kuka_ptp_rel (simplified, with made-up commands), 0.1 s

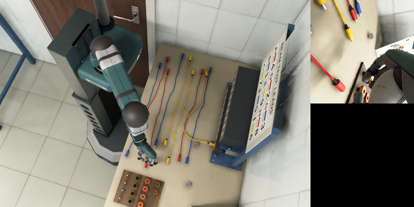R joints 37 78 121 -68 -50, 385 -268 871, 1 -59 -81, 100 1 0, 13, tips 18 27 106, 17 67 107, 7 44 74. Torso joints 877. Base. Camera 575 -499 2420, -18 33 -93, 88 47 -1

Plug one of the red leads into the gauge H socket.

PTP_REL {A1 0.00, A2 0.51, A3 -0.46, A4 -0.06, A5 0.00}
GRIP(12.6)
